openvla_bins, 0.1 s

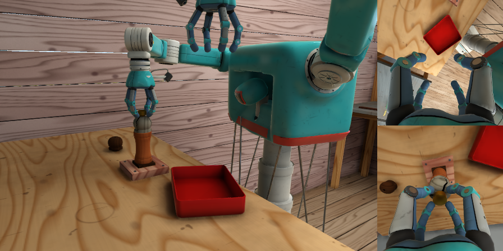R -144 -40 837, -1 97 23, -40 21 -89, 36, tips 0 -25 123, 25 0 123, 0 25 123, -24 0 123. L 57 -175 605, -1 97 24, -27 -23 94, 72, tips 0 43 123, 43 0 123, 0 -43 123, -43 0 123. Camera 349, 1 -97 -24

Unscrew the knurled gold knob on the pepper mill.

128 127 128 128 169 138 74 128 128 128 128 128 128 128 128 128 128 128 128 128 128 128 128 128 128 147 128 128 128 128 128 128 128 128 128 128 128 128
